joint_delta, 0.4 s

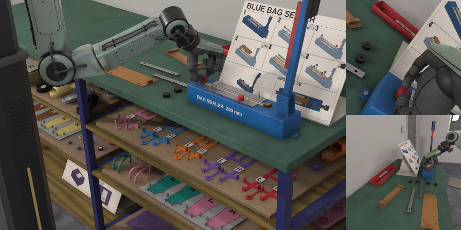R joints 35 -5 117 22 -78 -33, 487 -173 71, 5 0 -100, 100 -1 5, 4, tips 22 39 128, 25 70 130, 8 54 75, -14 52 68. Torso joints 716. Base. Camera -673 -1318 795, 59 66 -46, 73 -68 -5

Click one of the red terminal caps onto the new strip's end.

R500499494500506498496t503517492i503484491m500500502r500499501 B500500500
